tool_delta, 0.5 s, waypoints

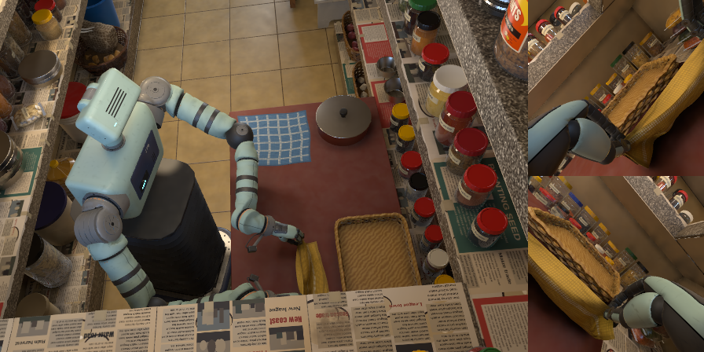R -37 1392 389, 36 93 1, 93 -36 1, 0, tips 18 44 103, 18 56 105, 4 42 105. L -39 1391 594, 36 93 -3, -93 36 8, 0, tips 16 -34 104, 14 -46 106, 4 -38 104. Base. Camera 2270, -9 85 52, 99 11 0

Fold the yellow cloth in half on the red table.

R498411515505500500500t497511495i499493498m500494497 L507589515495499500501t499487495i502514495m500502499 B500500500
